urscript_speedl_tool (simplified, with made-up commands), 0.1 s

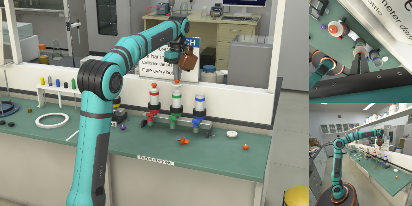R 95 534 1589, 0 100 0, 84 0 55, 4. Camera 796, 0 38 92, 100 1 0

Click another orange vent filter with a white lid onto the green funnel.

speedl(in_tool([0.000, 0.000, 0.090, 0.00, 0.00, 0.00]), a=5)
rq_move(255)
